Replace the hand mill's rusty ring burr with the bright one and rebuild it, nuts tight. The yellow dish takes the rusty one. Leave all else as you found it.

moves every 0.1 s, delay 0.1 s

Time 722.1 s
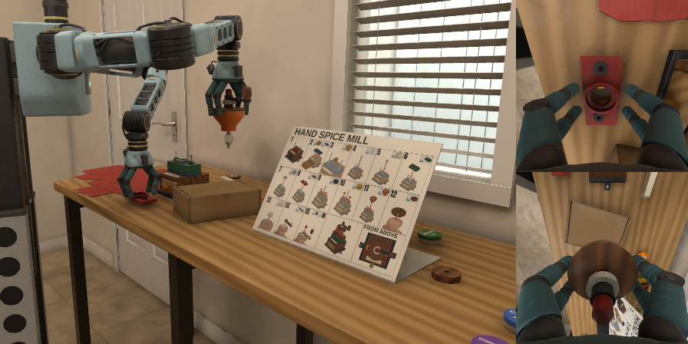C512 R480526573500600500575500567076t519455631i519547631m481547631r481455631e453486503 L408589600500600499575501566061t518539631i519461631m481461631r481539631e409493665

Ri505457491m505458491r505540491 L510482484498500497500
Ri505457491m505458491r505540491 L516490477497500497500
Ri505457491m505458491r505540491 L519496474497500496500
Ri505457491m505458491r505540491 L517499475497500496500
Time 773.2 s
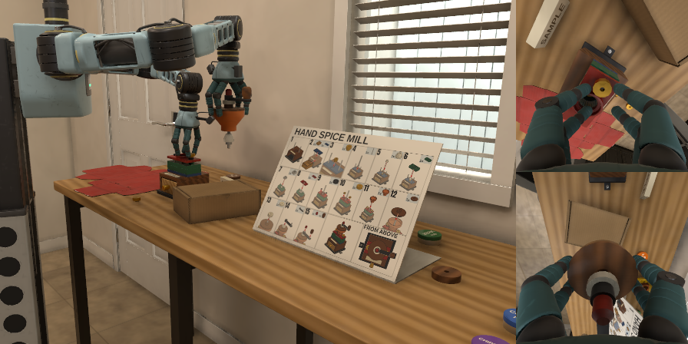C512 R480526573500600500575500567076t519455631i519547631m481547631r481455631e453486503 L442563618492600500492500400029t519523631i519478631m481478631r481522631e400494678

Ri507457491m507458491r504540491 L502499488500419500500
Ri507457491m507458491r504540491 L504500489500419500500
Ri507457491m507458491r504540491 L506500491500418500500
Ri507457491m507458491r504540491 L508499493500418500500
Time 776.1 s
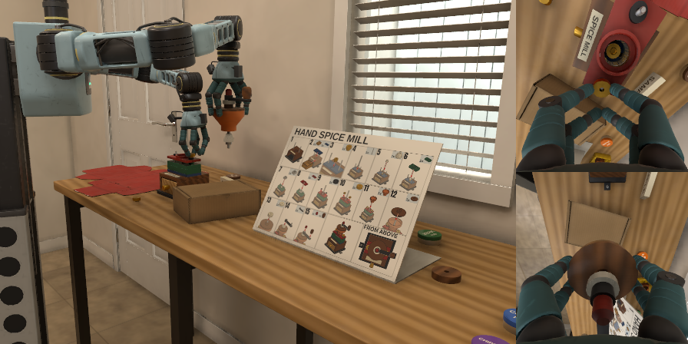C512 R480526573500600500575500567076t519455631i519547631m481547631r481455631e453486503 L450563615507600495560500580019t519517631i519482630m481494626r481506626e400496678

Ri507457491m507458491r504540491 L488499494500582500500
Ri507457491m507458491r504540491 L486499496500582500500
Ri507457491m507458491r504540491 L486499499500582500500
Ri507457491m507458491r504540491 L486499502500582500500
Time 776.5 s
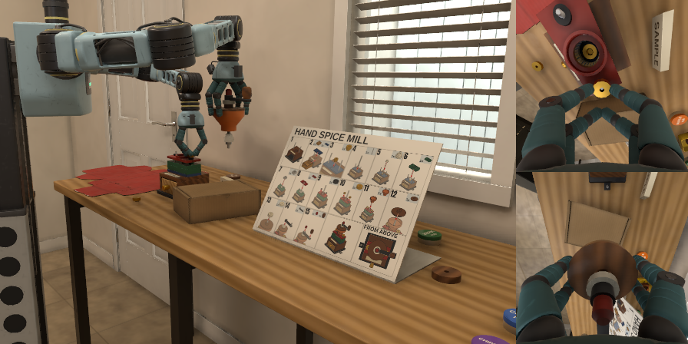C512 R480526573500600500575500567076t519455631i519547631m481547631r481455631e453486502 L446563613500600492600500503018t518517631i519482630m481494627r481506627e400496678

Ri507457491m507458491r504540491 L487499504500582500500
Ri507457491m507458491r504540491 L488499507500581500500
Ri507457491m507458491r504540491 L490499509500581500500
Ri507457491m507458491r504540491 L492499511500581500500
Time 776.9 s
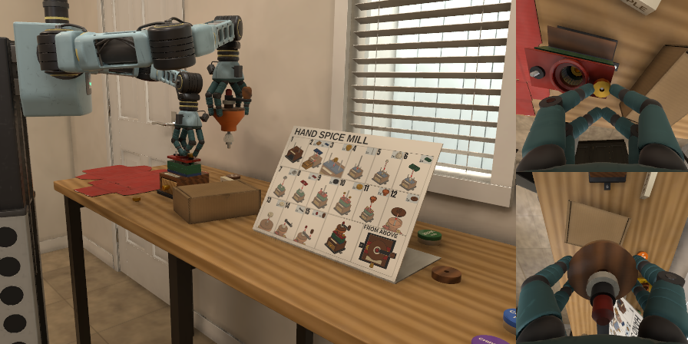C512 R480526573500600500575500567076t519455631i519547631m481547631r481455631e453486502 L443563615494600495565500424018t518517631i519482631m481494627r481506627e400495678

Ri507457491m507458491r504540491 L494499512500582500500e501493500
Ri507457491m507458491r504540491 L497499512500582500500e502491499
Ri507457491m507458491r504540491 L500499512500582500500
Ri507457491m507458491r504540491 L503498512501582500500
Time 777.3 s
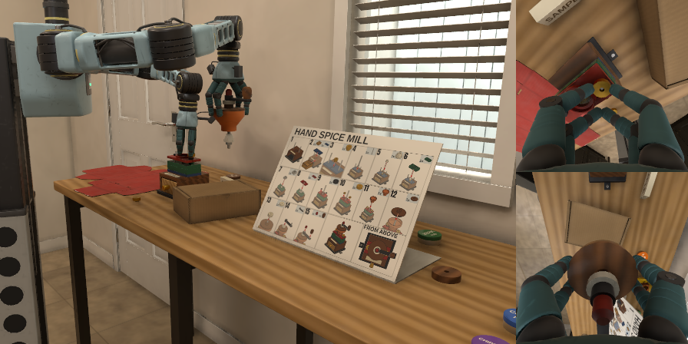C512 R480526573500600500575500567076t519455631i519547631m481547631r481455631e453486503 L442563618492600501481500402018t518517630i519482631m481494627r481506627e400493678

Ri507457491m507458491r504540491 L505499511501582500500
Ri507457491m507458491r504540491 L507499509501581500500
Ri507457491m507458491r504540491 L509499507500581500500
Ri507457491m507458491r504540491 L510498504500581500500
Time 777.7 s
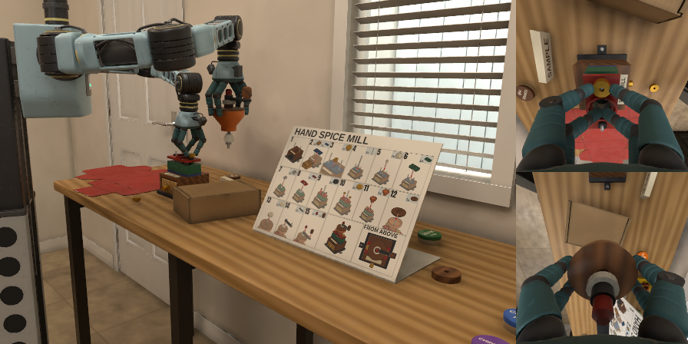C512 R480526572500600500575500567076t519455631i519547631m481547631r481455631e453486503 L444563621496600507412500453018t518517630i519482631m481494627r481506627e400492677

Ri507457491m507458491r504540491 L511499502500582500500
Ri507457491m507458491r504540491 L511499499500582500500e501494499
Ri507457491m507458491r504540491 L510499496500579500500e501494499
Ri507457491m507458491r504540491 L506498496500559499500
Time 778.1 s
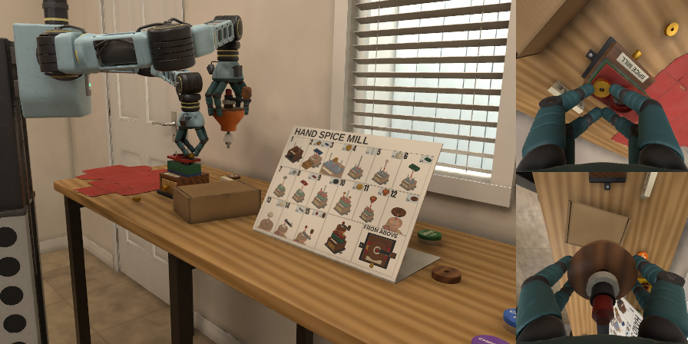C512 R480526573500600500575500567076t519455631i519547631m481547631r481455631e453486503 L448563622503600507408500539018t518517630i519482631m481494627r481506627e401490677

Ri507457491m507458491r504540491 L503499498500535499500t500488496i499519492
Ri507457491m507458491r504540491
Ri507457491m507458491r504540491
Ri507457491m507458491r504540491 Li499519492
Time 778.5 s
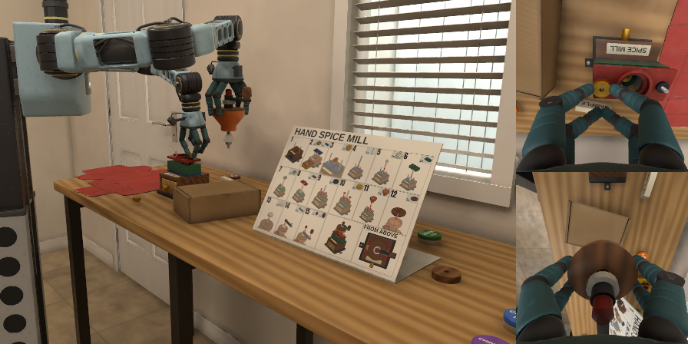C512 R480526573500600500575500567076t519455631i519547631m481547631r481455631e453486503 L449563621507600505431500573018t518517631i519482631m481494627r481506627e400490677

Ri507457491m507458491r504540491 Li499519492
Ri507457491m507458491r504540491 Li499519492
Ri507457491m507458491r504540491 L499499501500499500500t500493497i499511496m500503498r500497498
Ri507457491m507458491r504540491 L499499501500497500500t500499500i500501500m500501500r500499500
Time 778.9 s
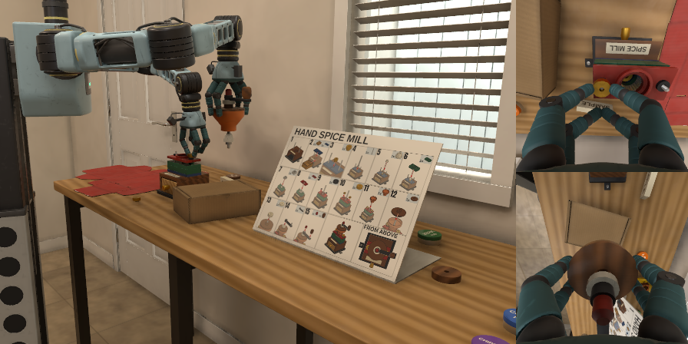C512 R480526573500600500575500567076t519455631i519547631m481547631r481455631e453486503 L449563621507600505432501573018t518517631i519482631m481494627r481506627e400490677

Ri507457491m507458491r504540491 L497499502500484500500t500502500i500498500m500498500r500502500
Ri507457491m507458491r504540491 L494499504500462500500t500504500i500496500m500496500r500504500
Ri507457491m507458491r504540491 L491499504500440500500t500505500i500495500m500491501r500509501
Ri507457491m507458491r504540491 L488499503500427500500t500505500i500495500m500489503r500512503
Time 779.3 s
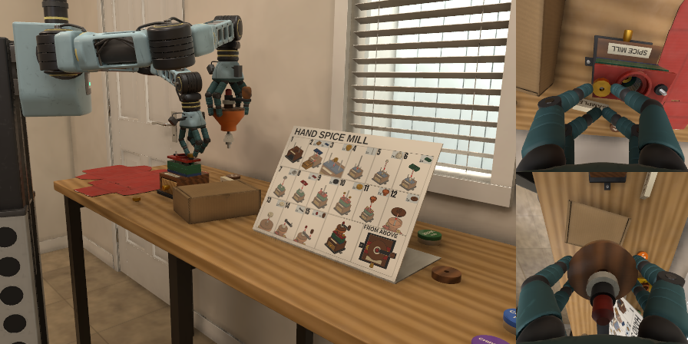C512 R480526573500600500575500567076t519455631i519547631m481547631r481455631e453486503 L449563622505600507417500556025t519520631i519479631m481491627r481508627e400490677

Ri507457491m507458491r504540491 L487499501500421500500t500502500i500498500m500489503r500511503
Ri507457491m507458491r504540491 L486499499500419500500m500492503r500509503
Ri507457491m507458491r504540491 L487500497500419500500i500501500m500494502e499504501
Ri507457491m507458491r504540491 L488500495500419500500e499503501
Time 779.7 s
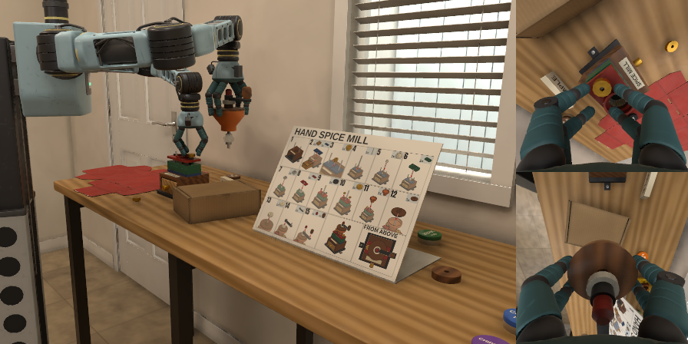C512 R480526573500600500575500567076t519455631i519547631m481547631r481455631e453486503 L445563622498600508403500474031t519523631i519476631m481480630r481520630e400492677

Ri507457491m507458491r504540491 L489500492500419500500
Ri507457491m507458491r504540491 L491499490500418500500r500501500
Ri507457491m507458491r504540491 L494499489500418500500r500501500
Ri507457491m507458491r504540491 L497499488500418500500
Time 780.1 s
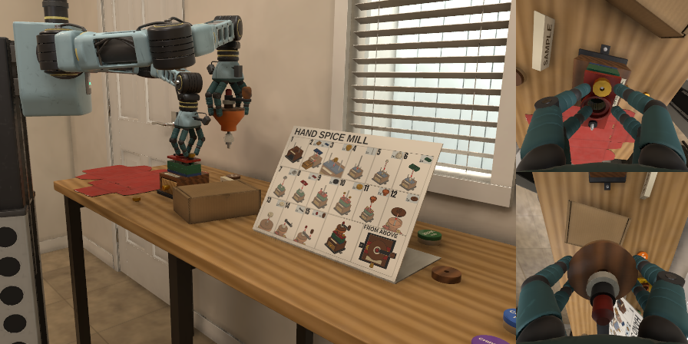C512 R480526573500600500575500567076t519455631i519547631m481547631r481455631e453486502 L442563620492600504459500409030t519523631i519477631m481478631r481522631e400493677

Ri507457491m507458491r504540491 L500499488500418500500
Ri507457491m507458491r504540491 L501500489500419500500
Ri507457491m507458491r504540491 L504500490500419500500e499502501
Ri507457491m507458491r504540491 L506500491500419499500
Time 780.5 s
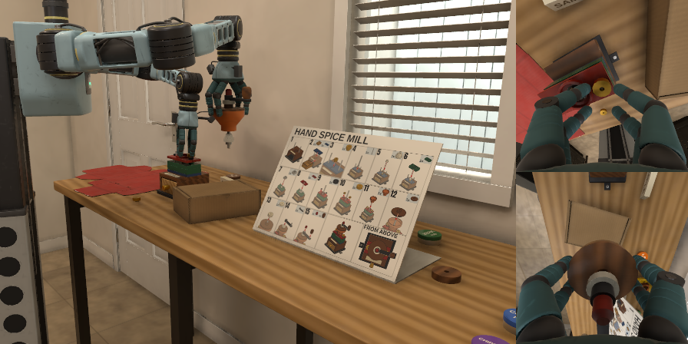C512 R480526573500600500575500567076t519455631i519547631m481547631r481455631e453486502 L442563616492600496546500411030t519523631i519477631m481477631r481523631e400495677

Ri507457491m507458491r504540491 L508499493500418499500
Ri507457491m507458491r504540491 L509499495499418499500
Ri507457491m507458491r504540491 L510499498499418500500
Ri507457491m507458491r504540491 L510500500499419500500
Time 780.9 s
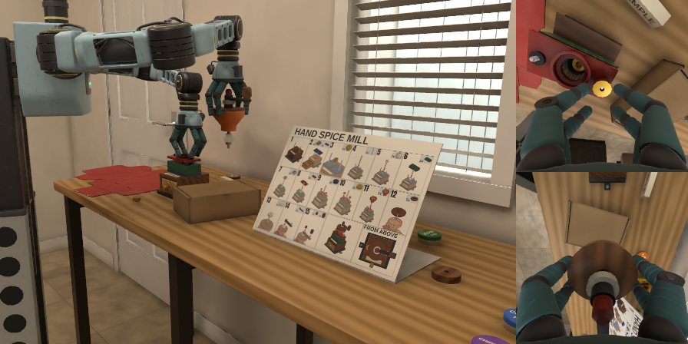C512 R480526573500600500575500567076t519455631i519547631m481547631r481455631e453486502 L445563613499600492598500480030t519523631i519477631m481477631r481523631e399496678

Ri507457491m507458491r504540491 L510500503500419500500
Ri507457491m507458491r504540491 L509499505500419500500
Ri507457491m507458491r504540491 L508499508500418500500e500501500
Ri507457491m507458491r504540491 L506499510500418499500
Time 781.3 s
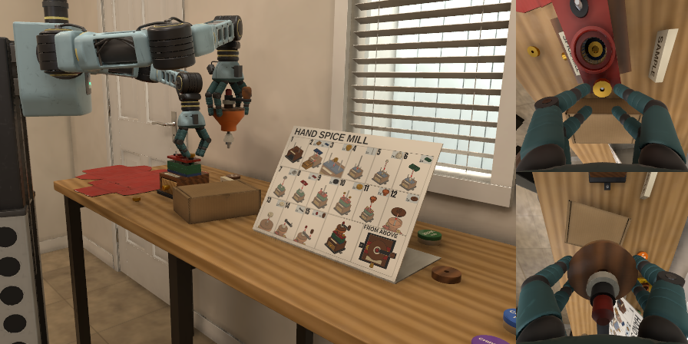C512 R480526573500600500575500567076t519455631i519547631m481547631r481455631e453486503 L449563614505600494577500564030t519523631i519477631m481477631r481523631e399497678

Ri507457491m507458491r504540491 L503499509500430499500
Ri507457491m507458491r504540491 L501499507500453499500
Ri507457491m507458491r504540491
Ri507457491m507458491r504540491
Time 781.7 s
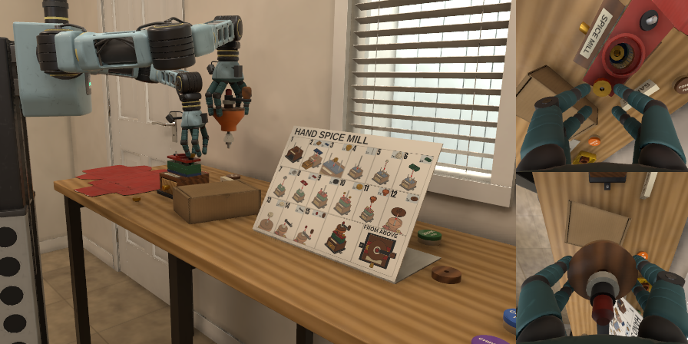C512 R480526573500600500575500567076t519455631i519547631m481547631r481455631e453486503 L451563617509600499517500599030t519523631i519477631m481477631r481523631e399497678

Ri507457491m507458491r504540491
Ri507457491m507458491r504540491
Ri507457491m507458491r504540491 Lt500496500i500504500m500505500r500496500
Ri507457491m507458491r504540491 L498500499500502500500i500505500r500495500
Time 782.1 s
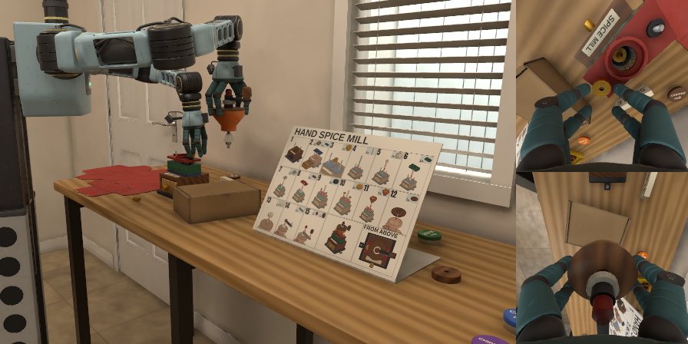C512 R480526573500600500575500567076t519455631i519547631m481547631r481455631e453486503 L451563617509600499513500599029t519522631i519477631m481478631r481522631e399497678

Ri507457491m507458491r504540491 L498500498500507500500t500496500m500505500
Ri507457491m507458491r504540491 L497500496500526500500t500496500i500505500m500504500r500496500
Ri507457491m507458491r504540491 L496500493500549500500i500505499m500505499r500496499
Ri507457491m507458491r504540491 L494500491500567500500t500493497i500512496m500511496r500489496
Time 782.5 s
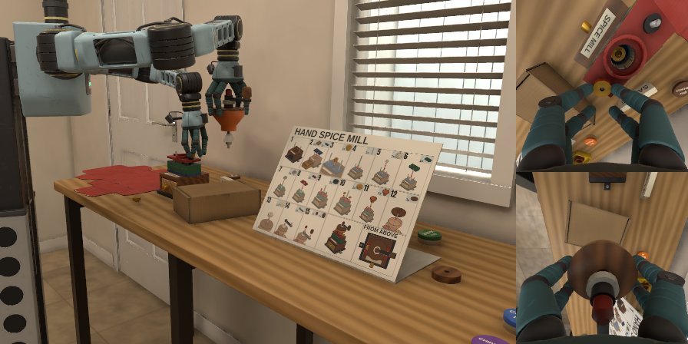C512 R480526573500600500575500567076t519455631i519547631m481547631r481455631e453486503 L450563616508600497535500594022t519519631i519481631m481484631r481517631e399497678

Ri507457491m507458491r504540491 L492500491500576500500t500488495i500519492m500517492r500483493
Ri507457491m507458491r504540491 L490499492500579500500m500515493e501494500
Ri507457491m507458491r504540491 L488499495500580500500t500487496i500520492m500511495r500489495
Ri507457491m507458491r504540491 L487499497500580500500
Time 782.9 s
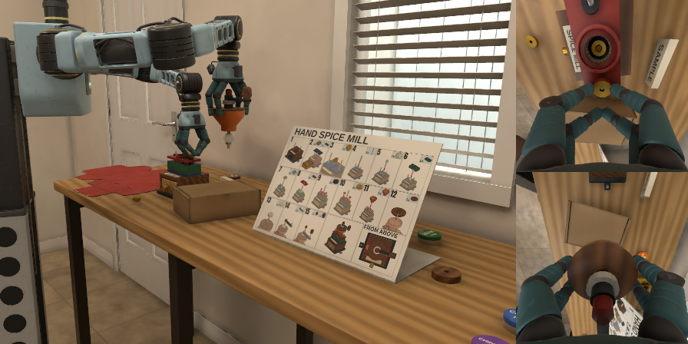C512 R480526573500600500575500567076t519455631i519547631m481547631r481455631e453486503 L448563614503600492593500537019t519518630i519482631m481494626r481506627e400496678

Ri507457491m507458491r504540491 L486499499500580500500r500493497
Ri507457491m507458491r504540491 L487499502500580500500
Ri507457491m507458491r504540491 L487499504500580500500
Ri507457491m507458491r504540491 L489499507500580500500
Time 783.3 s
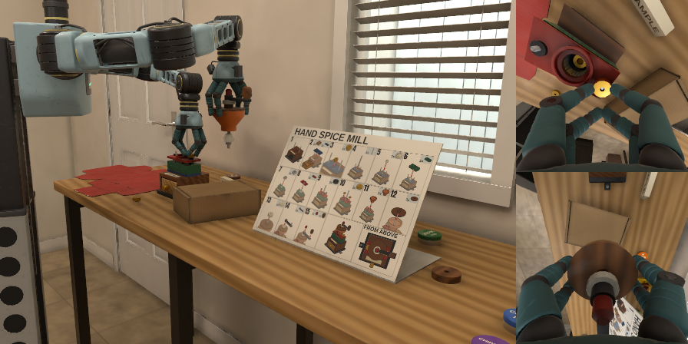C512 R480526573500600500575500567076t519455631i519547631m481547631r481455631e453486503 L444563614496600493588500452019t519518631i519482631m481495627r481507627e400495678

Ri507457491m507458491r504540491 L490499509500580500500
Ri507457491m507458491r504540491 L492499510500581500500
Ri507457491m507458491r504540491 L495499511500581500500
Ri507457491m507458491r504540491 L497500512500581500500e503493497
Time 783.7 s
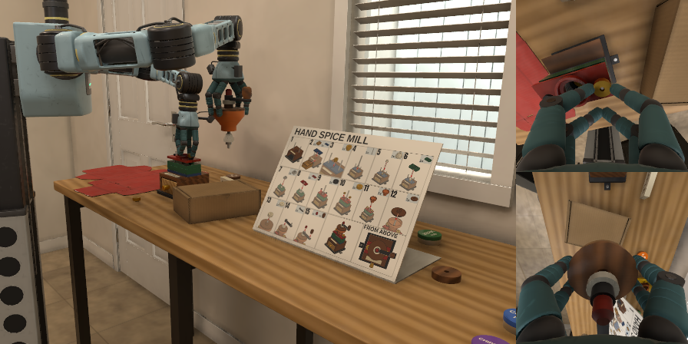C512 R480526573500600500575500567076t519455631i519547631m481547631r481455631e453486502 L442563617492600498519500402019t519518631i519482631m481495627r481507627e400495678

Ri507457491m507458491r504540491 L500501512500580500500
Ri507457491m507458491r504540491 L502501511501578500500
Ri507457491m507458491r504540491 L504501510501575500500
Ri507457491m507458491r504540491 L506501508500573500500
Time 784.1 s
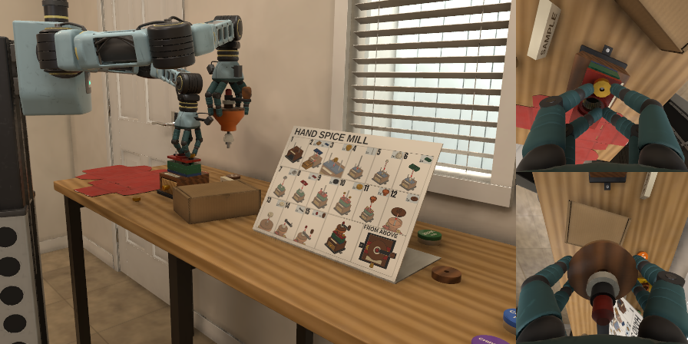C512 R479526573500600500575500567076t519455631i519547631m481547631r481455631e453485502 L443563620494600505438500422019t519518631i519482631m481495627r481507627e400492677

Ri507457491m507458491r504540491 L507501507500569500500
Ri507457491m507458491r504540491 L505501504500552500500
Ri507457491m507458491r504540491 L502501503501531500500
Ri507457491m507458491r504540491
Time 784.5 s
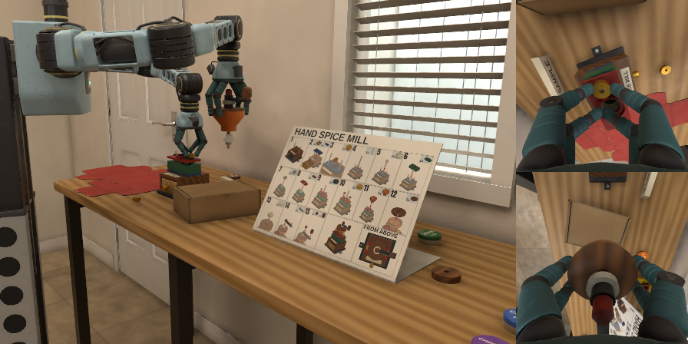C512 R480526572500600500575500567076t519455631i519547631m481547631r481455631e453485502 L445563622498600508404500472019t519517631i519482631m481495627r481507627e400492677

Ri507457491m507458491r504540491 L499500502
Ri507457491m507458491r504540491
Ri507457491m507458491r504540491
Ri507457491m507458491r504540491
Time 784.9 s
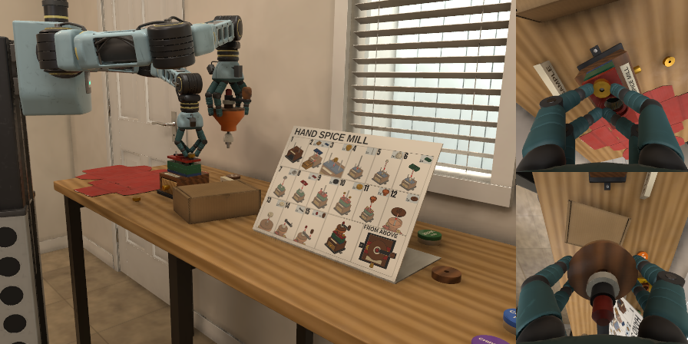C512 R480526573500600500575500567076t519455631i519547631m481547631r481455631e453485502 L445563622498600508403500476018t519517631i519482631m481495627r481507627e401492677

Ri507457491m507458491r504540491
Ri507457491m507458491r504540491
Ri507457491m507458491r504540491
Ri507457491m507458491r504540491
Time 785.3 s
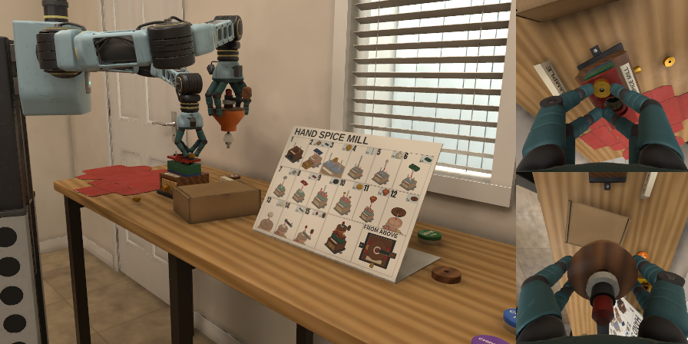C512 R480526573500600500575500567076t519455631i519547631m481547631r481455631e453485502 L445563622498600508403500476018t519517631i519482631m481495627r481507627e401492677

Ri507457491m507458491r504540491
Ri507457491m507458491r504540491 L499500501500502500500
Ri507457491m507458491r504540491 L499500501500504500500
Ri507457491m507458491r504540491 L500500501500513500500
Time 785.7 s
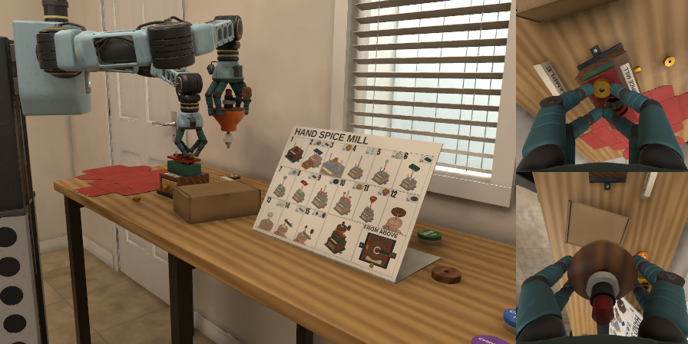C512 R480526573500600500575500567076t519455631i519547631m481547631r481455631e453485502 L445563622498600508403500477018t519517631i519482631m481495627r481507627e401492677

Ri507457491m507458491r504540491 L502500501500523500500
Ri507457491m507458491r504540491 L502500501500524500500i501520492
Ri507457491m507458491r504540491 L501500501500517500500i501520492
Ri507457491m507458491r504540491 Li501520492
